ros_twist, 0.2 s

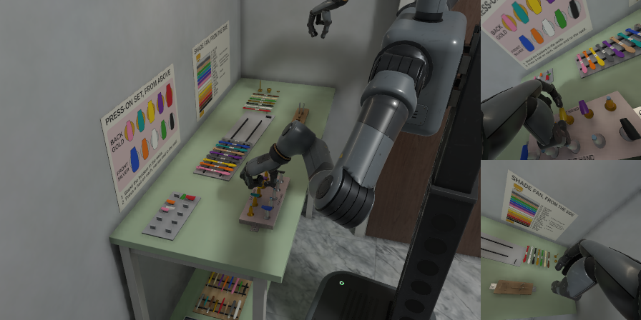R 437 -423 353, -1 0 -100, 97 -25 0, 22, tips 17 28 124, 25 66 125, 6 66 124, -13 40 66. L 397 190 53, 0 -8 -100, -92 -38 3, 14, tips 17 -25 107, 26 -67 109, 6 -44 71, -13 -40 64. Base. Camera -5 1107 790, 38 -75 -54, -89 -45 0

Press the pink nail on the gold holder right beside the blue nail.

right_twist: {linear: {x: 0.000, y: 0.000, z: 0.000}, angular: {x: 0.00, y: 0.00, z: 0.00}}
right_gripper: {position: 0.022}
right_thumb: {thumb_x: 0.000, thumb_y: 0.000, thumb_z: 0.000}
right_index: {index_x: 0.000, index_y: 0.000, index_z: 0.000}
right_middle: {middle_x: 0.000, middle_y: 0.000, middle_z: 0.000}
right_ring: {ring_x: 0.000, ring_y: 0.000, ring_z: 0.000}
left_twist: {linear: {x: 0.000, y: 0.000, z: 0.000}, angular: {x: 0.00, y: 0.00, z: 0.00}}
left_gripper: {position: 0.016}
left_thumb: {thumb_x: 0.000, thumb_y: 0.000, thumb_z: 0.000}
left_index: {index_x: 0.001, index_y: -0.007, index_z: 0.000}
left_middle: {middle_x: 0.000, middle_y: 0.000, middle_z: 0.008}
left_ring: {ring_x: 0.000, ring_y: 0.000, ring_z: 0.008}
cmd_vel: {linear: {x: 0.000, y: 0.000}, angular: {z: 0.00}}
